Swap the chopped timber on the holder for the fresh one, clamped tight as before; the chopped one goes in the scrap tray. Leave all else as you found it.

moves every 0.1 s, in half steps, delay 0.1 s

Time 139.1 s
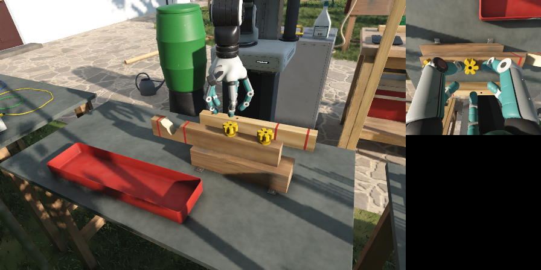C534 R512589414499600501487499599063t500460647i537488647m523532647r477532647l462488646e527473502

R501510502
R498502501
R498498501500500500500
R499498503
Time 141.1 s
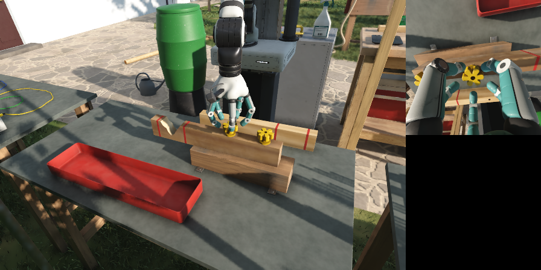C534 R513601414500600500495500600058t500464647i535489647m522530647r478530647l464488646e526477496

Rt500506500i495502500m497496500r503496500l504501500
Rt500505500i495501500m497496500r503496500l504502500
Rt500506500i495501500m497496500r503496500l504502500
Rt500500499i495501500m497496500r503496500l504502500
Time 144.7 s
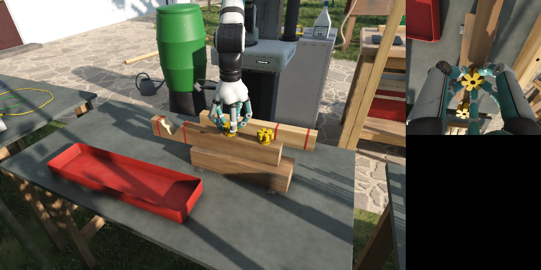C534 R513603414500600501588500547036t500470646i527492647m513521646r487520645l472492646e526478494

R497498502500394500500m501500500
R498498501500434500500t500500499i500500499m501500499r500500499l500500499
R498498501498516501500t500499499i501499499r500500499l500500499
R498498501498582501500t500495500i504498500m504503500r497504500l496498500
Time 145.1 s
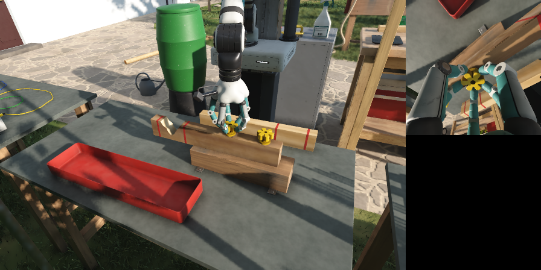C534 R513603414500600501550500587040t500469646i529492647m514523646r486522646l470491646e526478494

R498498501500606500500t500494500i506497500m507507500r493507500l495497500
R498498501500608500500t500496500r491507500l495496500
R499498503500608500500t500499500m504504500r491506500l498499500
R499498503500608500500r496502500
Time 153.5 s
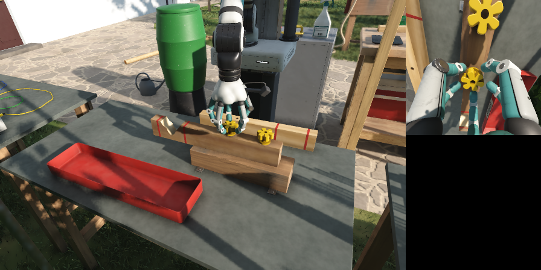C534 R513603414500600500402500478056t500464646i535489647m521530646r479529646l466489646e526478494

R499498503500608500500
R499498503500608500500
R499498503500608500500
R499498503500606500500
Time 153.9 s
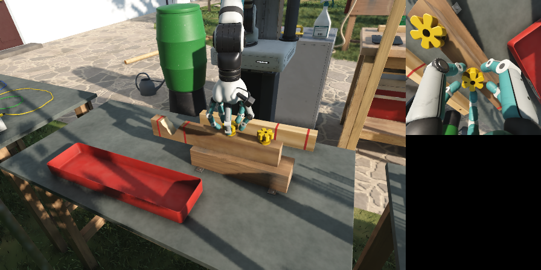C534 R513603414500600500416500555056t500464646i535489647m521530646r479529646l466489646e526478494

R499498503500606500500t500502500i497501500m499498500r501498500l502501500
R499498503500608500500t500504500i495501500m498497500r502496500l504502500
R499496503500594500500m498497500
R499496503500554500500t500504500i495501500m498497500r503497500l504501500
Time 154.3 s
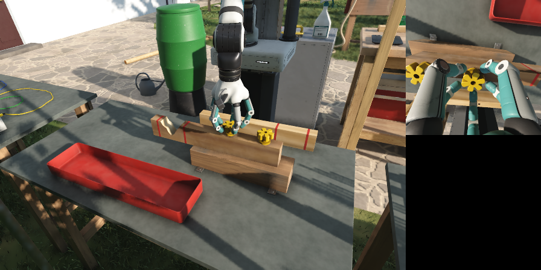C534 R513603414500600500479500598052t500466646i532490647m520528646r480527646l468490646e526478494

R499498503500518500500t500504500i495502500m498497500r503497500l504501500
Rt500504500i495502500m498497500r503496500l504501500
Rt500504500i495502500m498497500r499500500l500499500
R497498502t500504501i495502500m498497501l499500500
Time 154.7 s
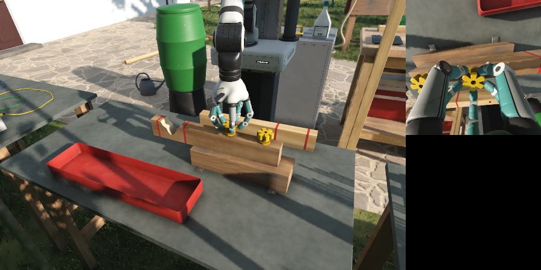C534 R513603414500600500494500600045t500471646i526491647m518525646r482525647l471491647e526478494

R497498502498488501500t500499500i494502500m500501500
R499498503498448501500t500502499i496501498m498497498r504494498l507502498
R499498503500410500500t500506496i492502495m494492495r509489495l513504495
R499498503500394500500t500511495i487503492m491488493r513485492l518506492
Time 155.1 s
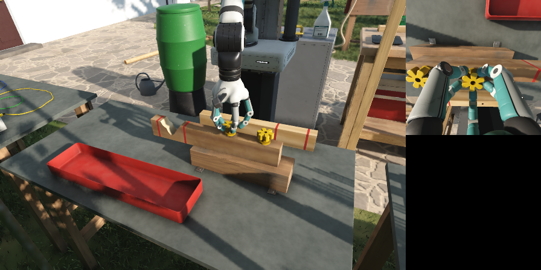C534 R513603414500600500469500595043t500472646i523493647m517523646r481525647l470490647e526478494

R499498503500392500500i487504493r511486493
R498496504500392500500m492491495l516507493
R497496502500392500500
R497496502500394500500
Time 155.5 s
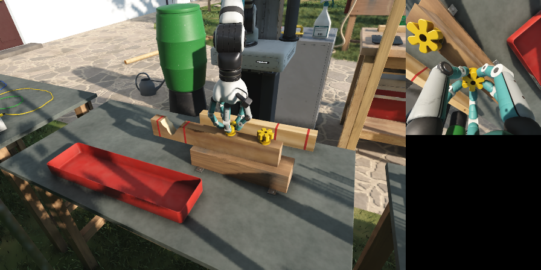C534 R513603414500600500411500545040t500473646i523492646m517521645r482524646l472490646e526478494

R498496504497394499500m491493495
R497496502497392499500
R497496502500392500500
R497496502500392500500
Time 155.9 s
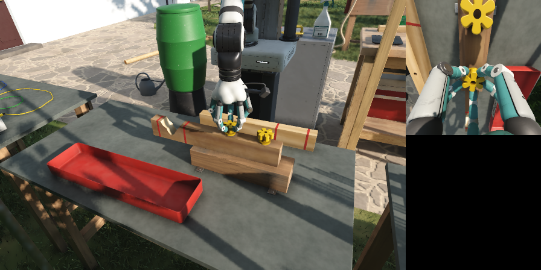C534 R513603414500600500405500468040t500473646i523492646m517521645r482524646l472490646e526478494

R497496502500392500500
R497496502498392501500i488504494m490494496
R497496502498392501500
R496496500499392498500
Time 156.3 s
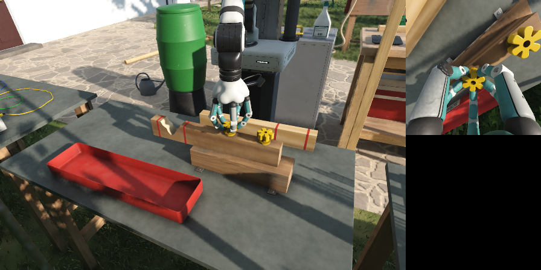C534 R513603414500600500466500406040t500473646i523492646m517521645r483524646l472491646e526478494

R496498500500392500500
R496498500500392500500
R496496500500392500500
R496496500499394498500
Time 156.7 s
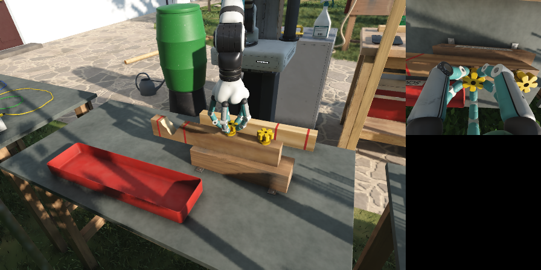C534 R513603414500600501534501406040t500473646i523492646m517521645r483524646l472491646e526478494

R497498499497394499500i488503494m488494495r509486493l516506493
R497498499498392501500
R497498499498392501500
R497498499500392500500
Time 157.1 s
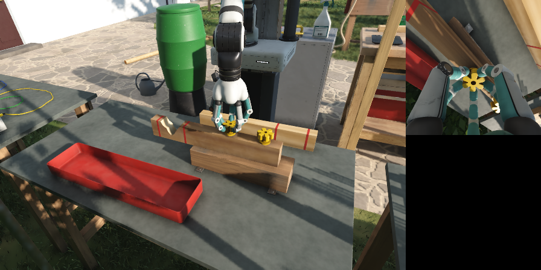C534 R513603414500600500591500458040t500473646i523493646m517522645r483524646l472491646e526478494

R497498499500392500500
R497498499498392501500t500507497i491502496m492494496r507489495l512504495
R498498501498392501500t500502499i497501499m497498499r502496499l504501499
R498498501500392500500t500499500i500499500m501500500r500499500l499500500
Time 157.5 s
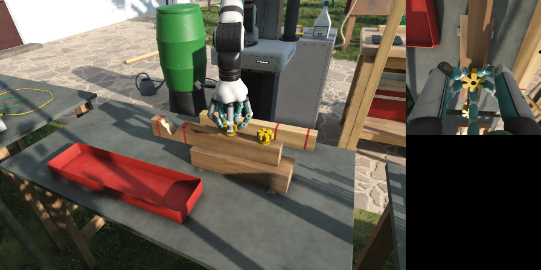C534 R513603414500600500590500544041t500473646i523493646m517522646r482525647l472491646e526478494

R498498501500392500500i501499500r500501500
R498498501500398500500t500499500i501499500m500501500
R499498503498464501500t500499500i501499500m500501500r500500499l499500500
R499498503498548501500t500497500i503498500m501503500r499502500l498499500
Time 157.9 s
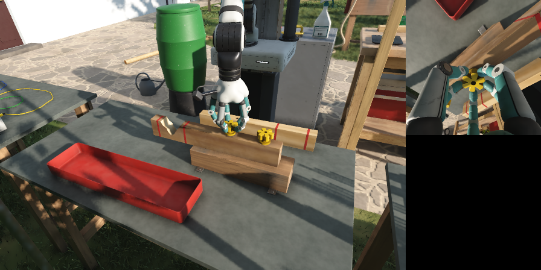C534 R513603414500600501547500588044t500472646i525493646m518523646r481527647l470490647e526478494

R499498503500596500500t500494500i508497500m504506500r497504500l494498500
R498498501500608500500t500494500i510497500m504507500r496504500l495498500
R499498503500608500500i510498500m503507500r498502500l498499500
R499498503500608500500t500498501i505499500m501502501r499500500
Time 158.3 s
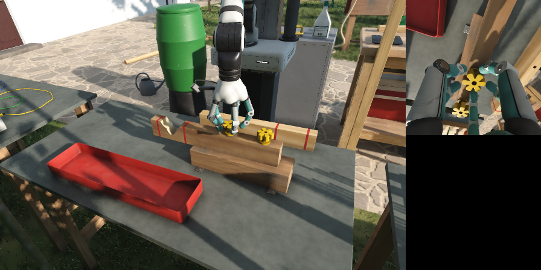C534 R512603414499600500592500540056t500466646i532489646m522529646r478530647l465489647e526478494

R499498503500608500500i501500500m499499501r501499500
R499498503500606500500
R499498503500606500500t500499500
R499498503500608500500
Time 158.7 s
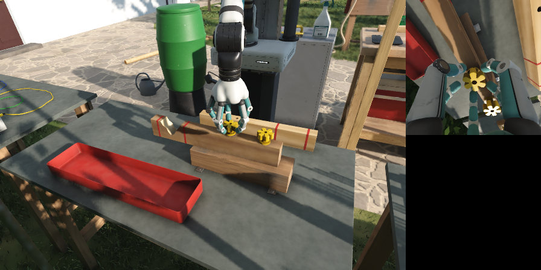C534 R513603414500600501593500463056t500465647i535489646m521529647r479530647l466489647e526478494

R499498503500608500500
R499498503500608500500
R499498503500608500500
R499498503500608500500
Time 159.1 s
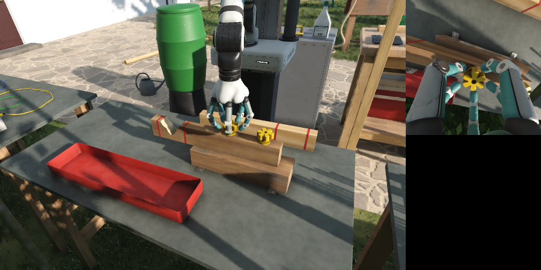C534 R513603414500600501538501408056t500464647i535489646m521529647r479530647l466489647e526478494

R499498503500606500500
R499498503500606500500
R498498504500608500500
R498498504498608501500
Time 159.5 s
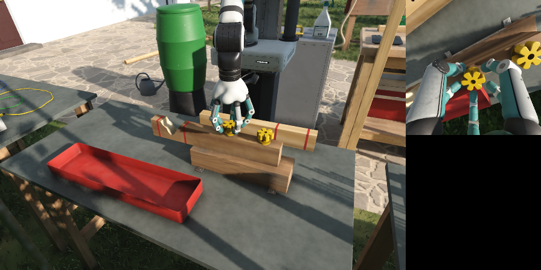C534 R513603414500600501461501408056t500464647i535489646m521529647r479530647l466489647e526478494

R499498503498608501500
R501498502499608498500
R499498503499606498500
R497498502500606500500
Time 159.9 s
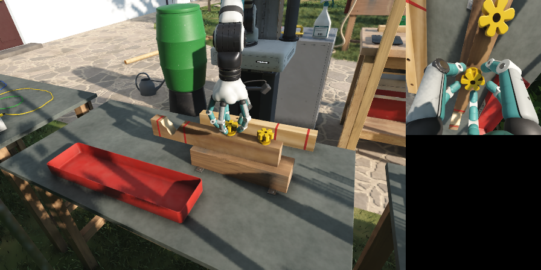C534 R513603414501600500407500464056t500464647i535489646m521529647r479530647l466489647e526478494

R499498503500608500500
R499498503500608500500
R499498503500608500500
R499498503500608500500
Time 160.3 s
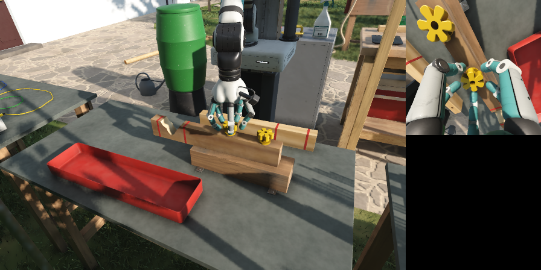C534 R513603414500600500409500541056t500464647i535489646m521529647r479530647l466489647e526478494

R499498503500606500500
R499498503500606500500t500504500i497501500m497496500r502497500l503501500
R499496503500608500500t500505500i496501500m496495500r503496500l505502500
R499498503500588500500t500505500i496501500r503496500
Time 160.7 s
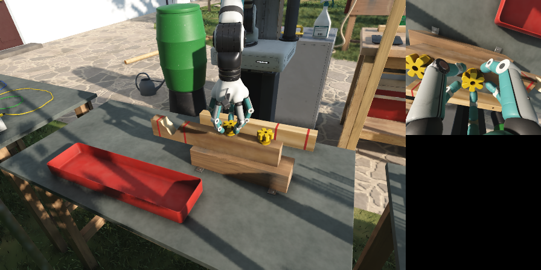C534 R513603414500600500465500594053t500465647i534489646m520528647r480528647l467489647e526478494

R499498503500546500500t500505500i496501500m496495499r503496500l505502500
Rt500505500i496501500m499499499r503495500l505502500
Rt500505500i496501500r501498500l505501500
Rt500500499i496501500r500500499l505501500
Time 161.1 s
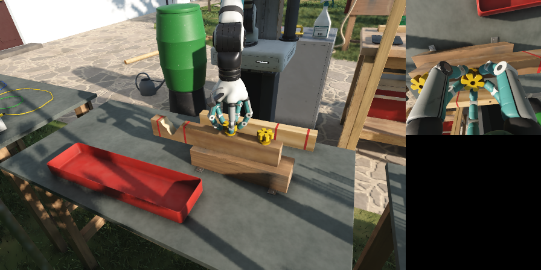C534 R513603414500600500495500600044t500471647i529491646m518524647r482525647l473491647e526478494

R499498503498480501500t500499499i498500500l501500500
R499498503498438501500t500506498i495502498m495494498r505493497l506502497
R499498503500406500500t500510497i489503495m492489495r509488495l511504494
R498498501500394500500t500513495i485504493m490486493r511485493l515505492
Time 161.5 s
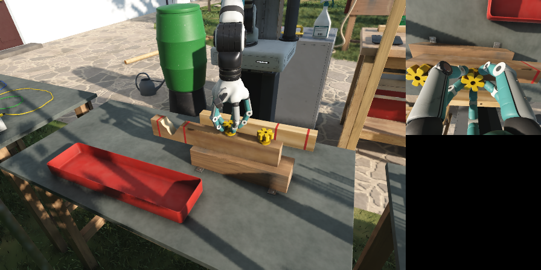C534 R513603414500600500466500594043t500472646i528492647m517525647r482524646l475491647e526478495

R498496501500392500500i485504493r511486493
R498496501500392500500
R498496501500392500500r512487493l513506493
R497496502500392500500
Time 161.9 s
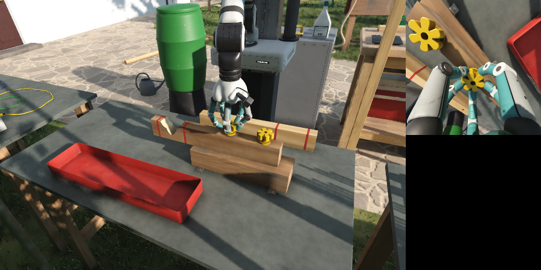C534 R513603414500600500409500542041t500473646i527492646m516524646r482523646l476491646e526478494

R497496502499392498500
R497496502499394498500
R497496502500394500500
R497496502498392501500m492487493r512488493l512507494
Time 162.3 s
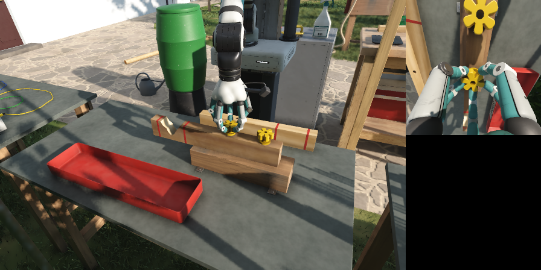C534 R513603414501600500406501465041t500473646i527492646m517523646r482523646l476491646e526478494

R497496502500392500500
R497496502500392500500
R497496502500392500500
R497496502498392501500
